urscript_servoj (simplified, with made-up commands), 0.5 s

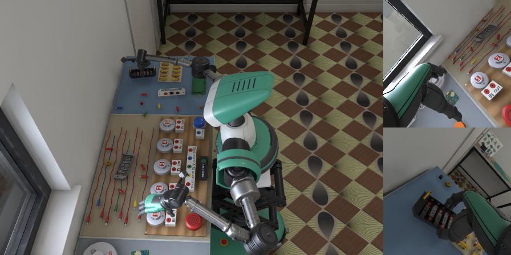R joints 85 59 -68 53 43 -82 74, 583 -626 67, 0 0 -100, 18 -98 0, 54, tips 15 11 124, 23 80 125, 7 80 125, -9 40 58, -21 39 53. L joints 100 110 -60 128 105 -78 7, 360 375 245, 0 0 -100, -97 26 0, 96, tips 15 12 123, 21 -106 124, 4 -106 125, -13 -107 122, -28 -104 102. Torso joints 218. Base. Camera 144 1052 1563, 6 -64 -77, -100 -6 -4
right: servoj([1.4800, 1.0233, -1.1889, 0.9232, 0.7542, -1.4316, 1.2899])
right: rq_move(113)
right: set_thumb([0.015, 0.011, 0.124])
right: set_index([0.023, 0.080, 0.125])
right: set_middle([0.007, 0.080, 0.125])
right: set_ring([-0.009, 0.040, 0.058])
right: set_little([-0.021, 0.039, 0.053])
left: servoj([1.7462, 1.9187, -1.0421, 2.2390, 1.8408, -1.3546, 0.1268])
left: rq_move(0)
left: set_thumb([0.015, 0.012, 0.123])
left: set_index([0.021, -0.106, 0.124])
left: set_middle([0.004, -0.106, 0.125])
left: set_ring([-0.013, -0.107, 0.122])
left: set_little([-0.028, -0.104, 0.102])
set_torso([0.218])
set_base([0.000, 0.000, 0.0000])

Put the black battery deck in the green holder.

right: servoj([1.3913, 1.6651, -1.1821, 1.6538, 1.0947, -1.2261, 0.9593])
right: rq_move(151)
right: set_thumb([0.016, 0.034, 0.121])
right: set_index([0.022, 0.068, 0.124])
right: set_middle([0.006, 0.068, 0.122])
right: set_ring([-0.010, 0.041, 0.057])
right: set_little([-0.021, 0.041, 0.051])
left: servoj([1.7442, 1.9192, -1.0457, 2.2398, 1.8383, -1.3507, 0.1261])
set_torso([0.219])
set_base([0.000, 0.000, 0.0003])
